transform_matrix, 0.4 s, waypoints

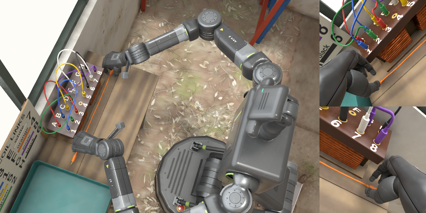R 612 -182 51, 0 12 -99, 100 -1 0, 7, tips 15 31 125, 15 63 126, 7 43 75, -10 40 66, -21 39 60. L 586 163 105, 10 8 -99, -98 19 -8, 6, tips 15 -32 124, 15 -62 125, 6 -44 74, -10 -40 66, -21 -39 60. Base. Camera 341 439 1509, 1 -35 -94, -94 -32 10
right matrix: 0.007 1.000 -0.001 0.612 0.993 -0.007 0.122 -0.182 0.122 -0.002 -0.993 0.051; gripper: 0.007; thumb: 0.015 0.031 0.125; index: 0.015 0.063 0.126; middle: 0.007 0.043 0.075; ring: -0.010 0.040 0.066; little: -0.021 0.039 0.060
left matrix: -0.186 -0.977 0.101 0.586 -0.978 0.195 0.080 0.163 -0.098 -0.083 -0.992 0.105; gripper: 0.006; thumb: 0.015 -0.032 0.124; index: 0.015 -0.062 0.125; middle: 0.006 -0.044 0.074; ring: -0.010 -0.040 0.066; little: -0.021 -0.039 0.060
base: 0.000 0.000 0.000

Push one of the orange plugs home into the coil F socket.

right matrix: 0.007 1.000 -0.002 0.612 0.992 -0.007 0.122 -0.182 0.122 -0.002 -0.992 0.051; index: 0.016 0.063 0.126; ring: -0.010 0.041 0.067; little: -0.021 0.040 0.060
left matrix: -0.009 -1.000 0.001 0.606 -1.000 0.009 0.006 0.191 -0.006 -0.001 -1.000 0.061; ring: -0.010 -0.040 0.065
